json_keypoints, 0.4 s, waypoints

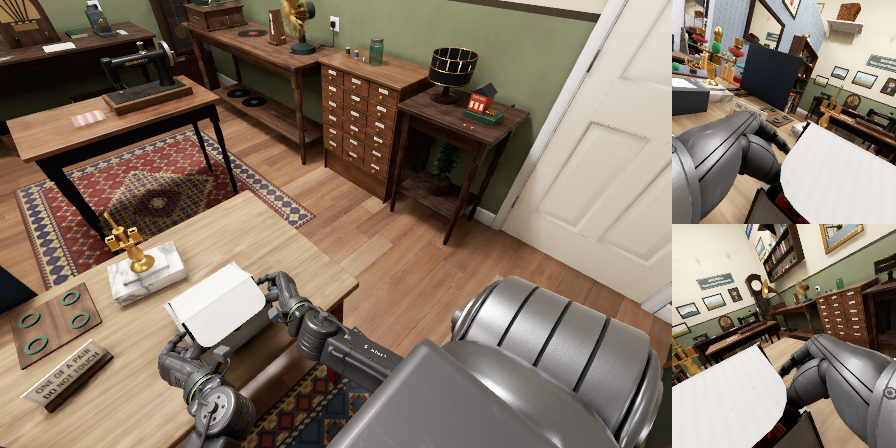R 509 -189 105, 77 49 -42, 59 -79 15, 5, tips 10 26 104, 14 48 106, 5 38 53, -8 36 47, -18 35 43. L 507 -24 107, 77 -47 -43, -57 -81 -14, 5, tips 10 -25 105, 14 -49 106, 5 -38 53, -8 -36 47, -19 -35 43. Base. Head -43 45. Camera 111 -57 692, 51 -48 -71, -69 -73 0
{"right": {"points": [417.3, -247.4, 156.0, 501.8, -179.2, 103.5, 516.4, -198.8, 107.3], "thumb": [9.8, 25.5, 104.3], "index": [14.4, 48.0, 106.0], "middle": [5.5, 37.8, 52.8], "ring": [-8.2, 35.9, 47.0], "little": [-18.3, 35.2, 42.6]}, "left": {"points": [413.7, 32.3, 158.2, 499.5, -33.9, 105.2, 513.8, -13.4, 108.8], "thumb": [9.5, -25.5, 104.7], "index": [14.1, -48.6, 106.2], "middle": [5.3, -38.1, 52.8], "ring": [-8.3, -36.0, 46.7], "little": [-18.6, -35.1, 43.0]}, "base": [0.0, 0.0, 0.000], "head": [-0.757, 0.786]}

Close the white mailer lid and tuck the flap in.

{"right": {"points": [417.6, -244.2, 155.7, 499.4, -172.4, 102.4, 519.0, -198.7, 107.5], "thumb": [12.2, 21.6, 104.2], "index": [12.9, 56.1, 105.6], "middle": [5.5, 36.8, 60.0], "ring": [-8.1, 34.5, 53.1], "little": [-17.8, 33.2, 46.1]}, "left": {"points": [413.7, 28.8, 157.9, 496.8, -40.9, 104.0, 515.9, -13.8, 108.8], "thumb": [12.5, -21.5, 104.1], "index": [13.0, -56.1, 105.3], "middle": [5.3, -37.0, 58.0], "ring": [-8.3, -34.4, 52.3], "little": [-18.1, -32.9, 46.4]}, "base": [0.0, -0.1, 0.000]}
